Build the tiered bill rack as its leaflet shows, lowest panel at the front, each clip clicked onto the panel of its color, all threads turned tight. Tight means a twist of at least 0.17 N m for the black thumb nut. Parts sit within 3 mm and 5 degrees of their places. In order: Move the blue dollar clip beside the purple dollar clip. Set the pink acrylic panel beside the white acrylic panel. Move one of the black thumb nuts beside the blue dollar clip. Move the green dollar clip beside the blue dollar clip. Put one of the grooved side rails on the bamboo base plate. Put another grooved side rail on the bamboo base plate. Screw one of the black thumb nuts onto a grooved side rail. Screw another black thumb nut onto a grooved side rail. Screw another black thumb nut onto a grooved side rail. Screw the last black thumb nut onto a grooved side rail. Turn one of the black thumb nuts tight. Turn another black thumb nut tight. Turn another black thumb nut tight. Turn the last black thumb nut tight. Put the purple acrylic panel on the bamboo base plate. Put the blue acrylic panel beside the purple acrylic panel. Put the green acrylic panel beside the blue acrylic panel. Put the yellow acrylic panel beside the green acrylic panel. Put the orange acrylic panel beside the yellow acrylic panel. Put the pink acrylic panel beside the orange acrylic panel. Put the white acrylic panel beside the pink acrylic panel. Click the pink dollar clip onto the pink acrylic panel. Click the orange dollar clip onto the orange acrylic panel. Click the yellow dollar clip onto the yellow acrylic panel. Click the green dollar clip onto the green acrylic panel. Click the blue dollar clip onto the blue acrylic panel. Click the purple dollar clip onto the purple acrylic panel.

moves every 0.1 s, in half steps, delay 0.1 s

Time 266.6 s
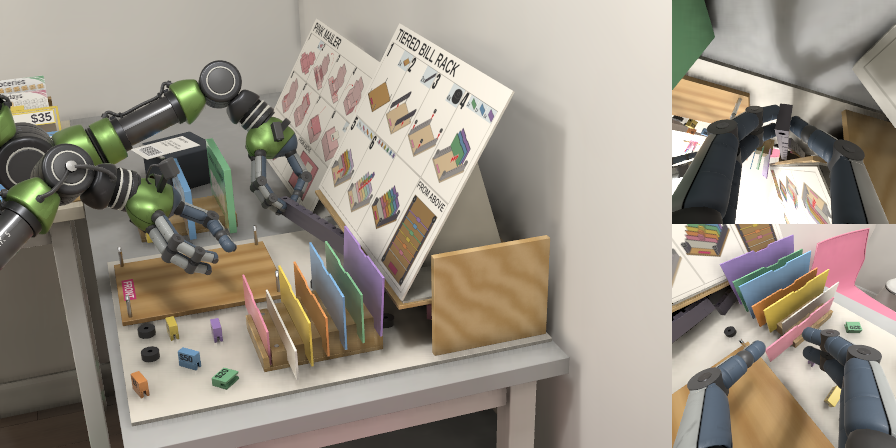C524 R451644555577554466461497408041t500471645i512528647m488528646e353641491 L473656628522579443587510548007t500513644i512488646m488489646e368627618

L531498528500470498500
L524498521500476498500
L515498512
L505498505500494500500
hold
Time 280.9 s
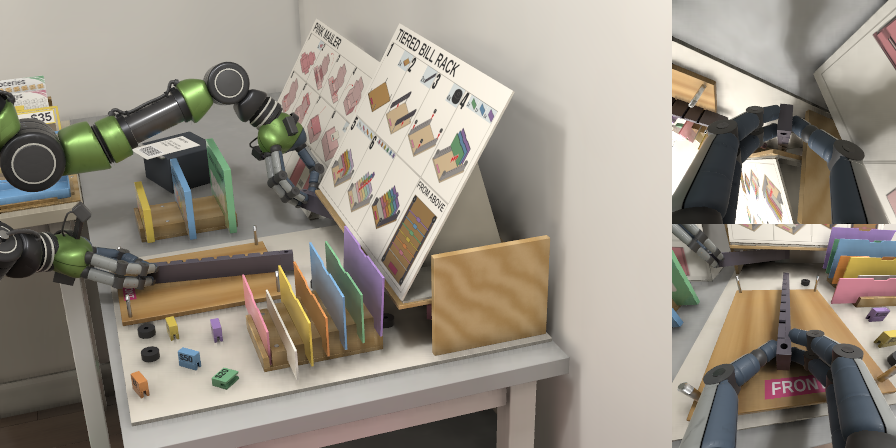C524 R419662580593534512517487402009t500487644i512514646m488511646e349638472 L479656633532580448577510563007t500514645i512489646m488489646e369626618

Rt500498500i500502500m500502500
Rt500497500i500503500m500503500
R498500500t500494500i500506499m500508499
Rt500489501i500508500m500512500
Rt500492501m500510500
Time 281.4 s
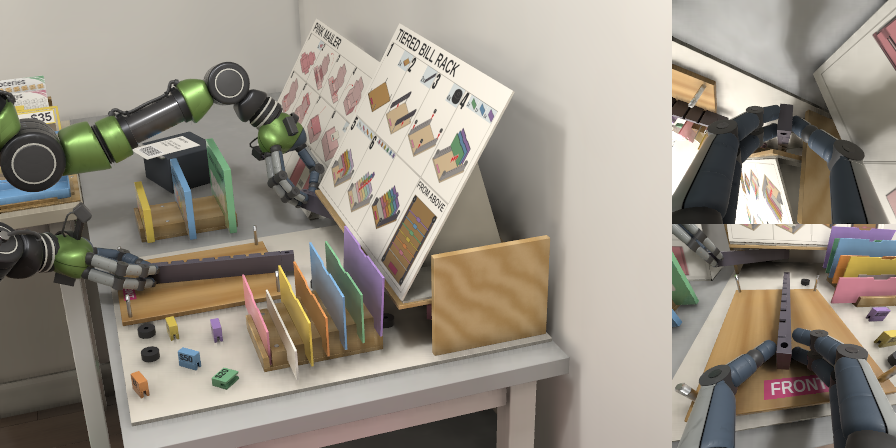C524 R419663580593534512517487402022t500480645i512520646m488518646e349638472 L479656633532580448577510563007t500514645i512489646m488489646e369626619

Ri500504500m500506500
Rm500502500
R498496500
R494490499
R494480497500500502500
R500466498499502510500
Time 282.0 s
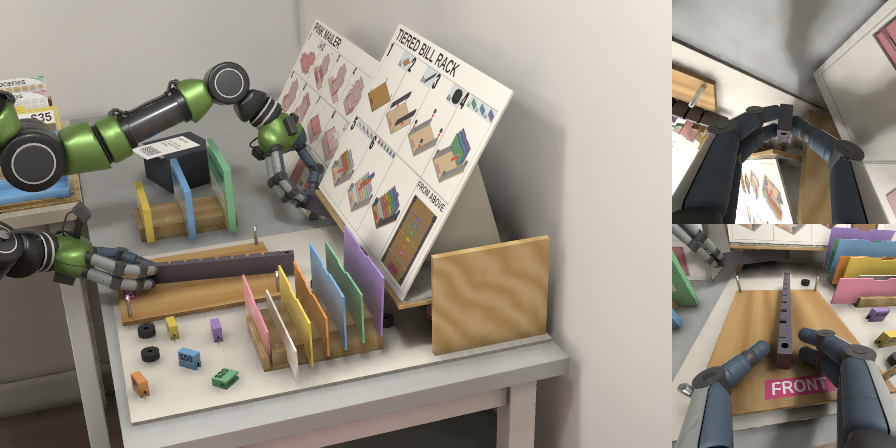C524 R419662580593534512517487402032t500475645i512524646m488524646e349638472 L479656633532580448577510563007t500514645i512489646m488489646e369626618

R520458500499504522500
R552454506497508542500
R583456512495508558500
R619460519493510578500
R642466523491510590500
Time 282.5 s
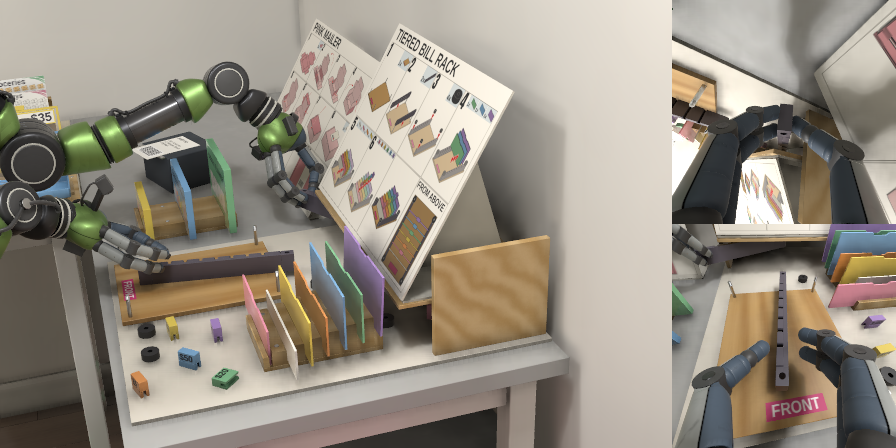C524 R429654580581558506515489402032t500475645i512524646m488524646e351641488 L479656633532580448577510563007t500514645i512489646m488489646e369626618

R656466525490510598500
R659470521490510598500
R647472514491510590500 Lt500468481i500526487m500531481
R630478510492510580500
R594486507495508560500
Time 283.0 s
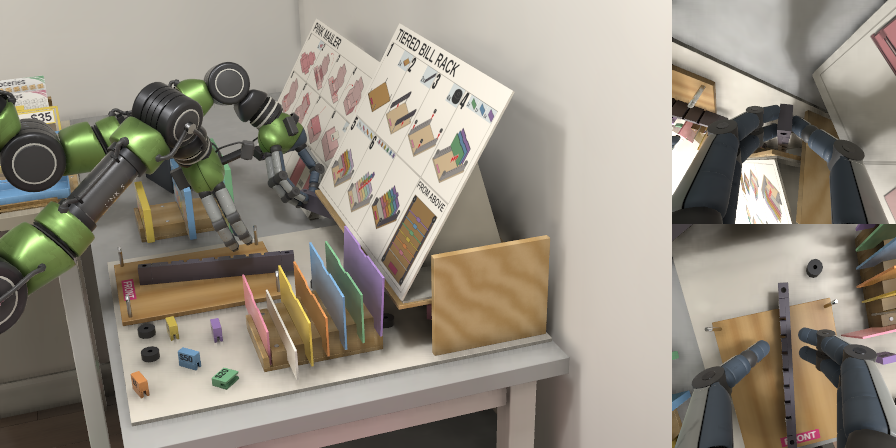C524 R458650585530595496514492401032t500475645i512524646m488524646e384633519 L479656633532580448577510563007t500513645i512489646m488489646e369626618

R560496503497506538500
R528504501498504518500
R510506499499502506500
R500504500
hold
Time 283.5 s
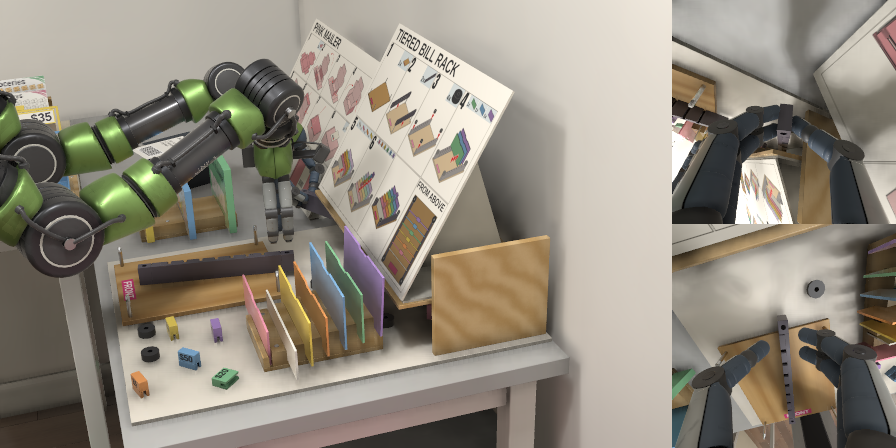C524 R471650586501600493512492401032t500475645i512524646m488524646e404620527 L479656633532580448577510563007t500513644i512489646m488489646e369627618

hold
hold
R500504498t500502500i500498500m500498500
R500510496t500504499i500497499m500497499
R503520494502500500500t500516495i500488497m500488497
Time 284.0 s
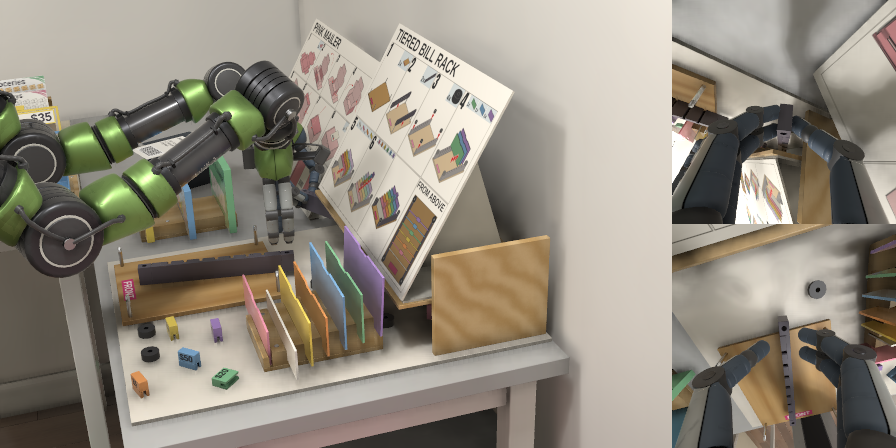C524 R471651586501600493512493401029t500477645i512523646m488523646e404620527 L479656633532580448577510563007t500513644i512489646m488489646e369627618

R503528494t500505499i500497499m500497499
R502536496t500514495i500489497m500489497
R500540498t500492503i500504502m500504502
R498534498
R498524498
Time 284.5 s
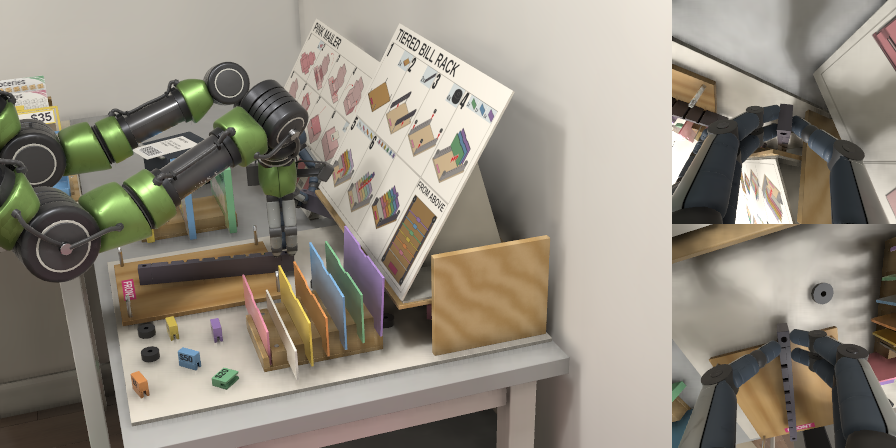C524 R472658586501600493512493401018t500482644i512518646m488518646e403621526 L479656633532580448577510563007t500513644i512489646m488489646e369627618

hold
hold
hold
Rt500504500i500496500m500496500
Rt500505500i500495500m500495500
Rt500505500
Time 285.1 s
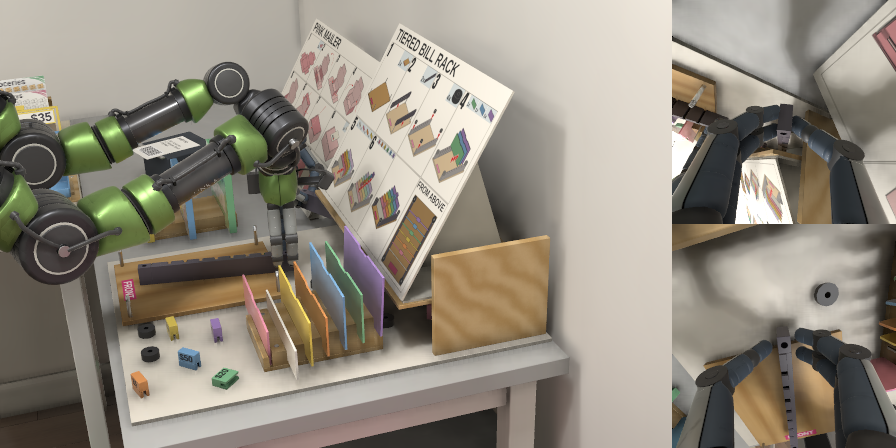C524 R472660586501600493512493401021t500480645i512518647m488518647e403622525 L479656633532580448577510563007t500513644i512489646m488489646e369627618

Rt500505500i500495500m500495500
Rt500505500i500495500m500495500
Rt500505500i500495500m500495500
Rt500501500i500495500m500495500
Rt500507497i500495498m500495498
Rt500521489i500484493m500484493
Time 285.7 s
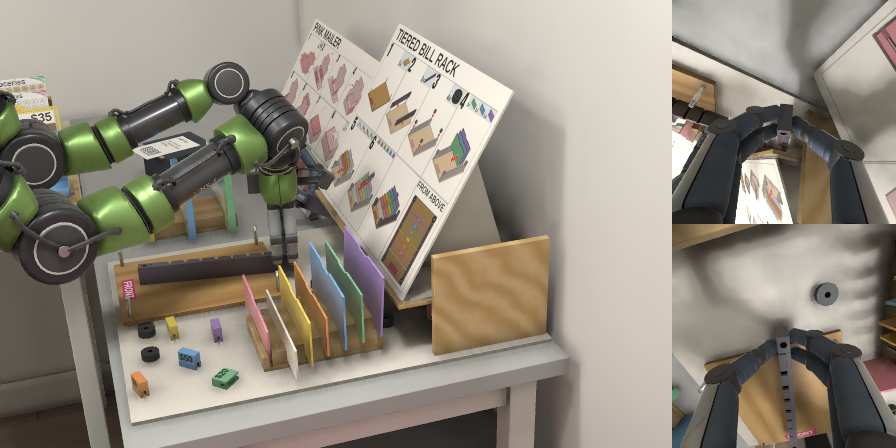C524 R472660586501600494512493401011t500484646i512513647m488513647e403622525 L479656633532580448577510563007t500513644i512489646m488489646e369627618

Rt500533479i500475486m500475486
Rt500535477i500473485m500473485
R498490498i500472484m500472484
R496478498t500533479
R499456496500504500500
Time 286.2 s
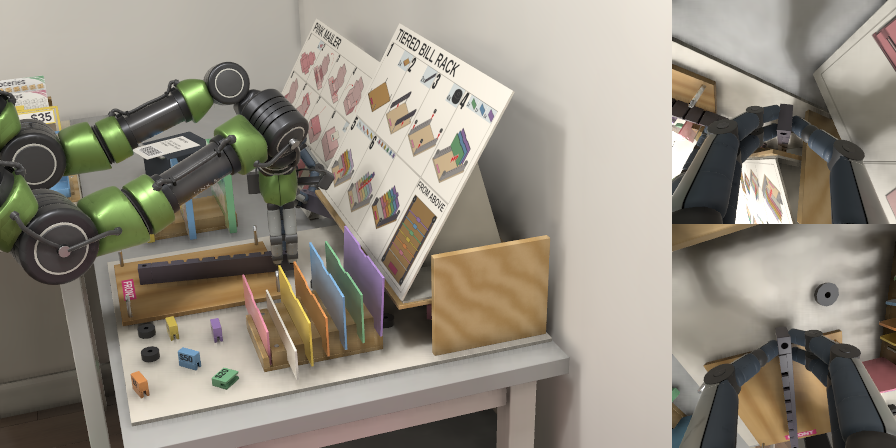C524 R472659586501600493512493401007t500488644i512512646m488512646e403621525 L479656633532580448577510563007t500513644i512489646m488489646e369627618

R501434490500508500500
R505414472500520500500
R512402451500530502500
R519404424500538502500
R526414400500544502500
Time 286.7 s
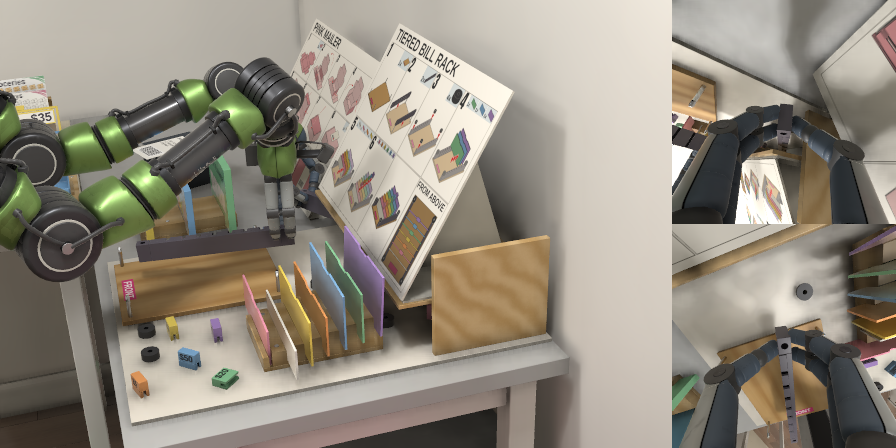C524 R473646582501600493502493400007t500488644i512512646m488512646e404621525 L479656633532579448577510563007t500513644i512489646m488489646e369627618

R531434379500544502500
R535452365500542502500
R537468359500538502500
R538480356500534502500
R538490356500532502500
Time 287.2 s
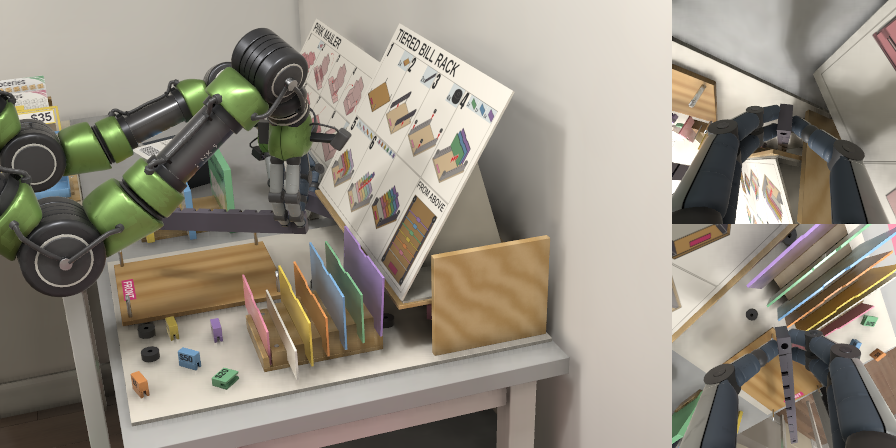C524 R480632556498600494470494405007t500488644i512512646m488512646e408621515 L479656633532579448577510563007t500513644i512489646m488489646e369627618

R538494354500532500500t500532480m500471484
R538496354498532500500
R538498354498530500500
R538498356500530502500
R538498356500530502500
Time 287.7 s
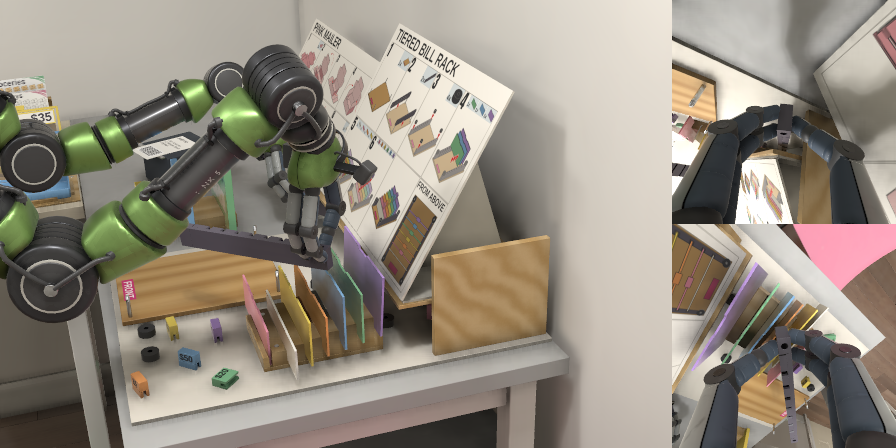C524 R490631521496600495446494416007t500488644i512512646m488512646e412622499 L479656633532580448577510563007t500513644i512489646m488489646e369627618

R538498356500530500500
R538500356498530500500
R538500356500530500500
R540502356500532500500
R538508358500534500500
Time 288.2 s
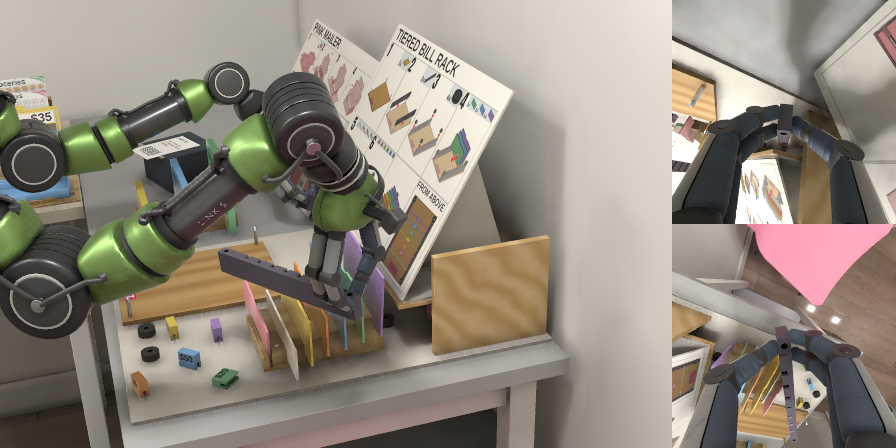C524 R499631490494600497428493430007t500488644i512512646m488512646e416618486 L479656633532580448577510563007t500513644i512489646m488489646e369627618

R537514359498538500500
R535524365498542500500
R537534376500546500500
R542548400500546500500
R551556432500542500500
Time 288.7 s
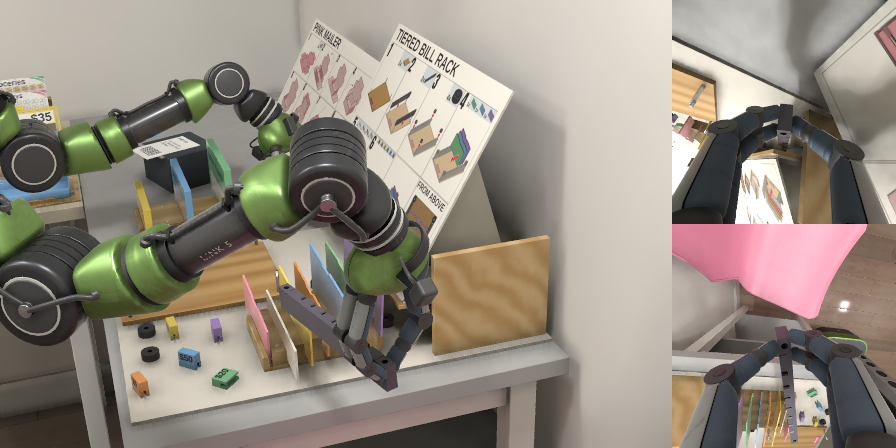C524 R508637460493600499411493456007t500488644i512512646m488512646e419612474 L479656633532580448577510563007t500513644i512489646m488489646e369627618

R562560469498530500500
R573560499498518500500
R580558518t500532481i500472484m500471483
R579554526500504498500
R568544524
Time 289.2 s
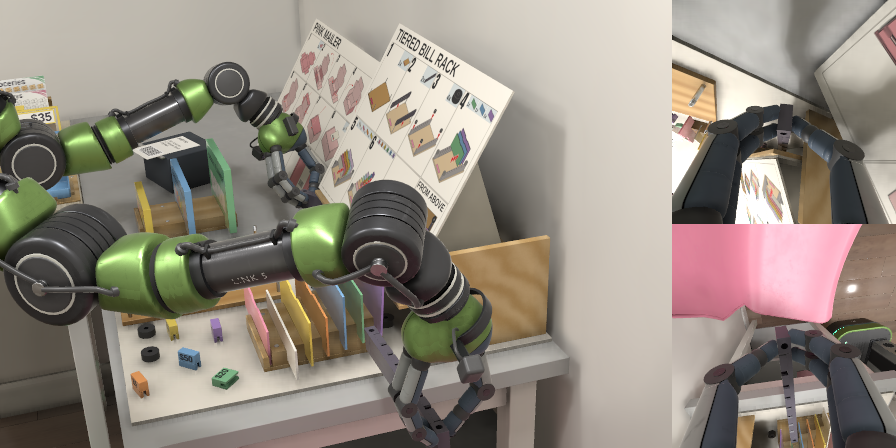C524 R521649454491600500404492472007t500488644i512512646m488512646e426604473 L479656633532580449577510563007t500513644i512489646m488489646e369627618

R554534523
R538524519
R525514513
R513506510
R505502507
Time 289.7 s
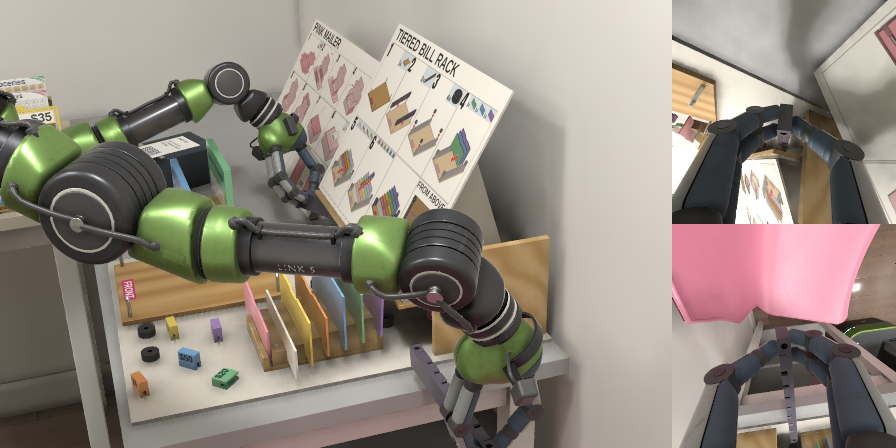C524 R533657457492600500404492473007t500488644i512512646m488512646e437588473 L479656633532580449577510563007t500513644i512489646m488489646e369627618

hold
hold
hold
hold
hold
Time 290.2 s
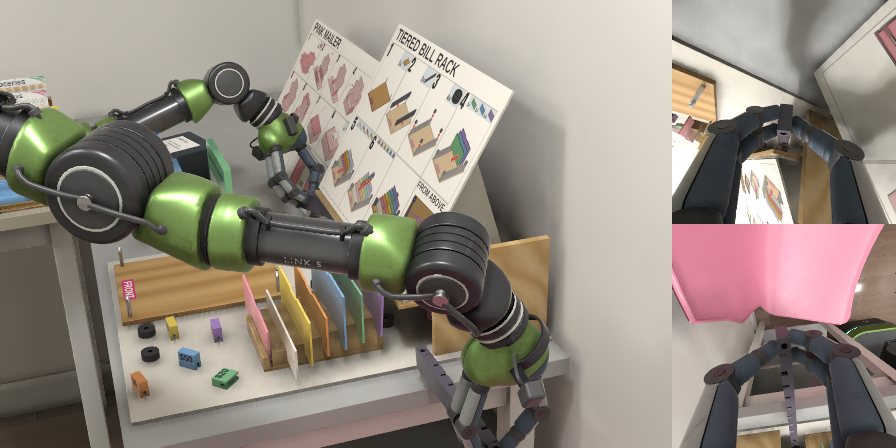C524 R535658458492600500404493473007t500488644i512512646m488512646e439584473 L479656633532580448577510563007t500513644i512489646m488489646e369627618

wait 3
Rt500531481m500470482
hold
R494496503
R491496511502500502500
R485498522
R479502542501500506500
R473508557503500508500 L498498502
R472508567503500508500
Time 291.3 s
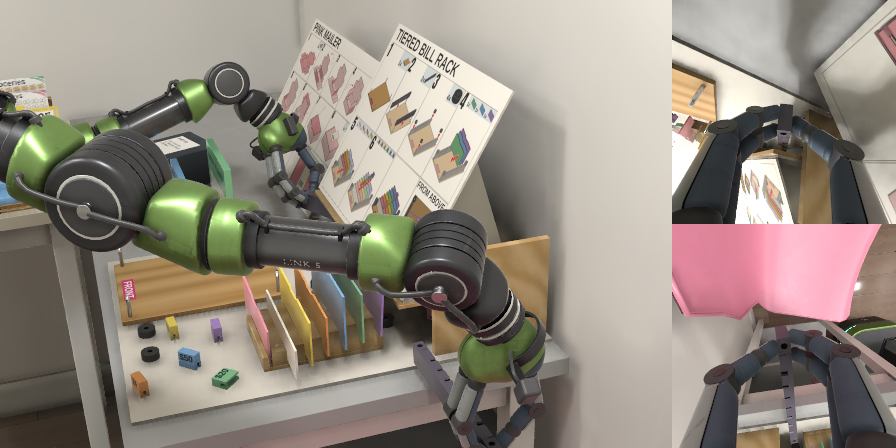C524 R533659462490599500404490473007t500488644i512512646m488512646e437589476 L479656633532580449577510563007t500513644i512489646m488489646e369627618

R471506571503502508500
R473504571
R475502572501500504500
R475502570
R476500568 Lt500467480m500530482
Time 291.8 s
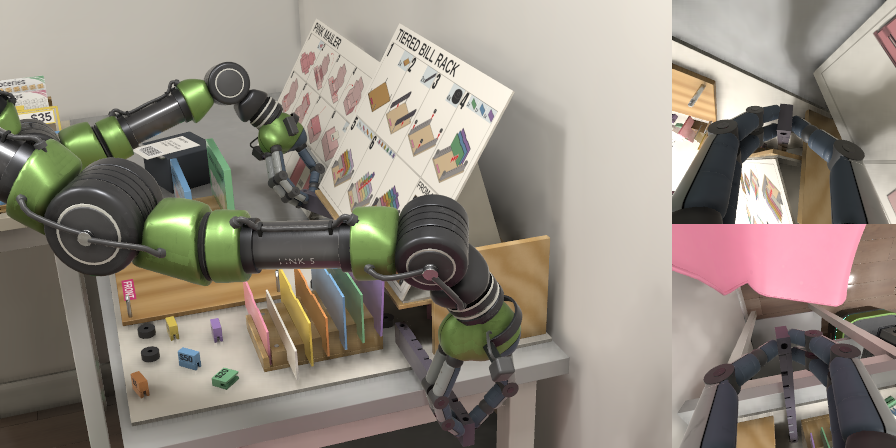C524 R528661476486599501405487473007t500488644i512512646m488512646e433598483 L479656633532580448577510563007t500513644i512489646m488489646e369627618

R479498560
R481496554
R484496550
R484496548t500531482m500470481
R484498546
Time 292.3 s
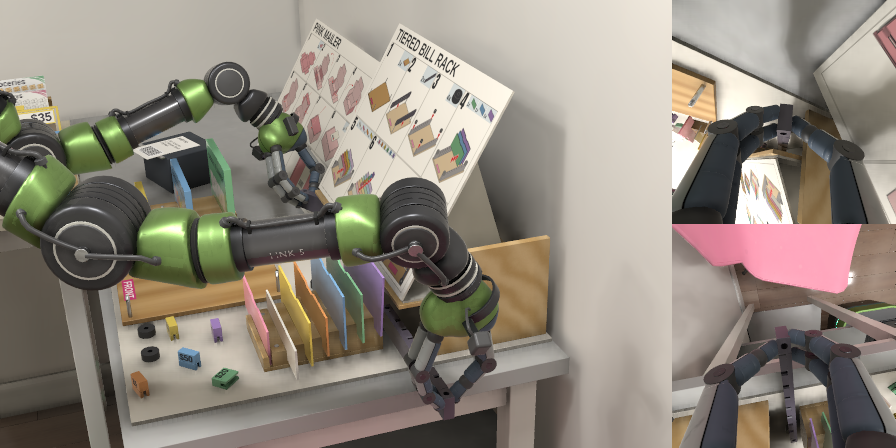C524 R524661489485599501405486473007t500488644i512512646m488512646e429605489 L479656633532580448577510563007t500513644i512489646m488489646e369627618

R484496546
R484498546
R484498546
R482496548
R482496548500502500500
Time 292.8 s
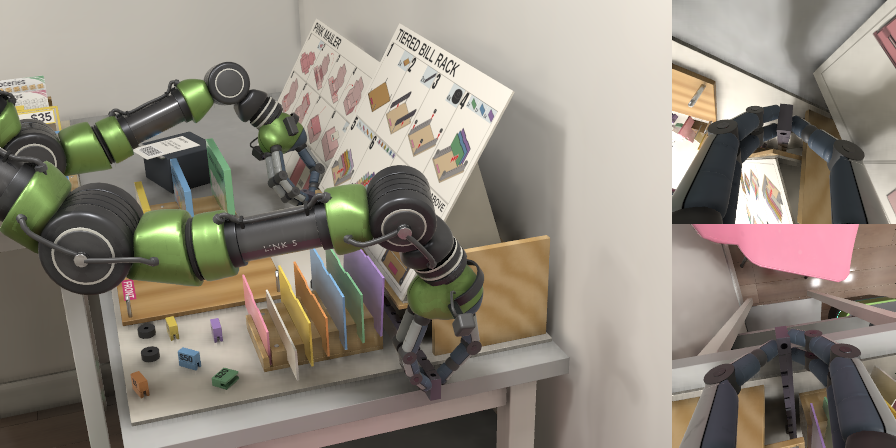C524 R521661499485599501405486473007t500487644i512512646m488511646e426608494 L479656633532580448577510563007t500513644i512489646m488489646e369627618

R480498548
R481496544
R483496538502502500500
R486498529
R492498517
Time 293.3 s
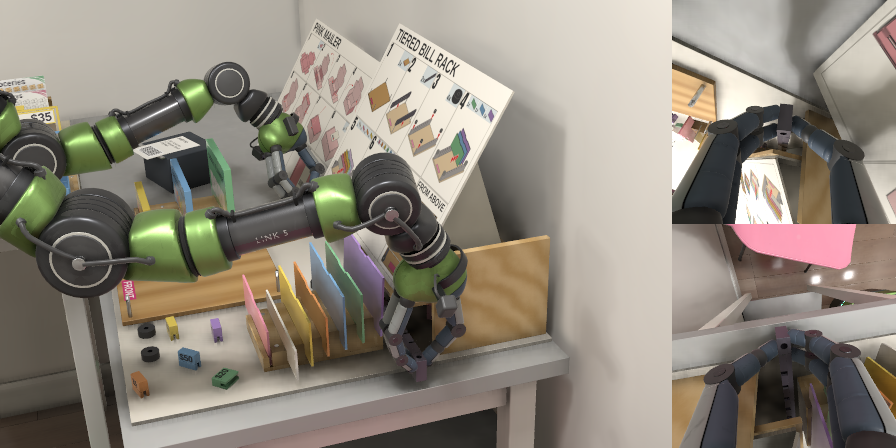C524 R518661509485599501404486474007t500487644i512512646m488511646e423612498 L479656633532580448577510563007t500513644i512489646m488489646e369627618

hold
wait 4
R498496500
R496494500
hold
hold
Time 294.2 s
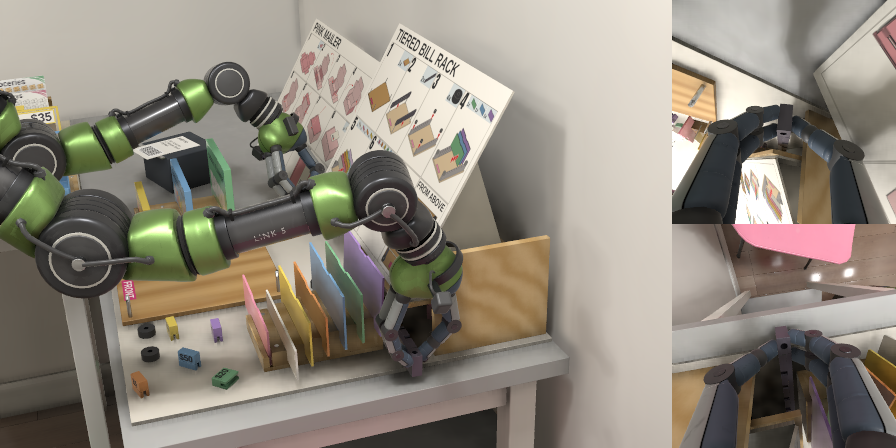C524 R517661512485599502404486474007t500487644i512512646m488511646e422612499 L479656633532580448577510563007t500513644i512489646m488489646e369627618

hold
R501498492
R506496481
R513496457500498500500
R520494436t500530483i500471484m500470481
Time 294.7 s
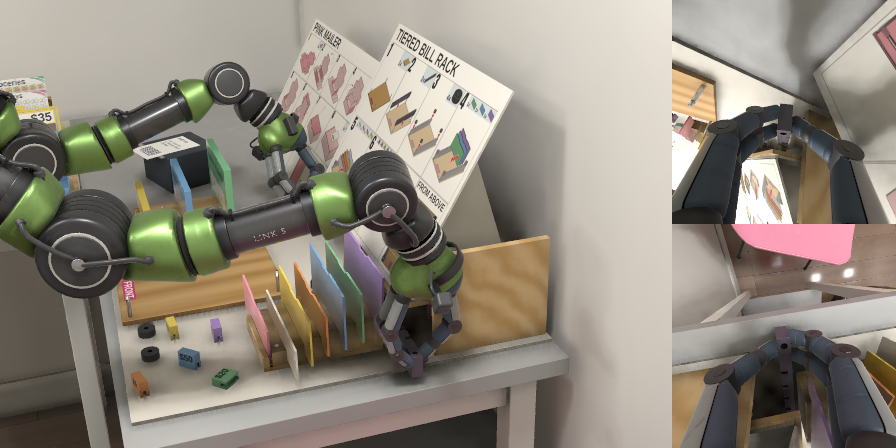C524 R518661510485599502404486474007t500487644i512512646m488511646e423611498 L479656633532580448577510563007t500513644i512489646m488489646e369627618

R527496411
R531496391
R533494375
R533492365
R529488364
